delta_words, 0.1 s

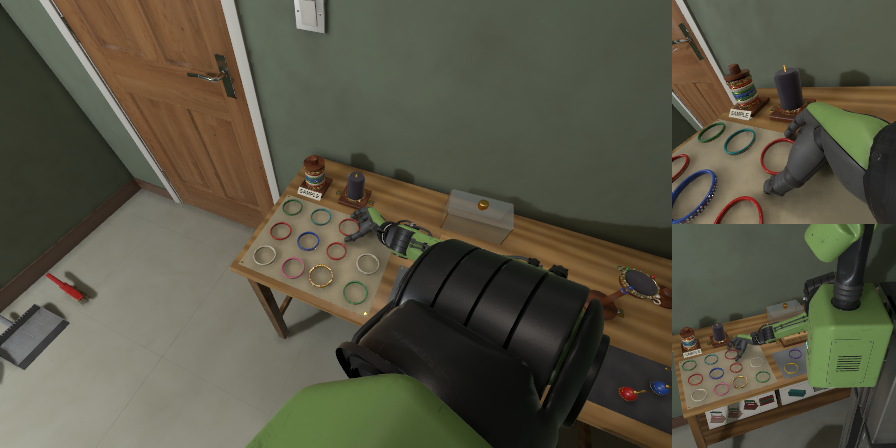R 48 724 525, -70 70 16, 22 0 98, 51, tips 17 2 125, 16 92 126, 6 44 75, -10 40 66. Base. Head -46 54. Camera 736, 0 80 59, 100 0 0

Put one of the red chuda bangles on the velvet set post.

R down 1 tipaway 0 close 7t499504500i500495500m500500498r500500498 B500500500 E500500
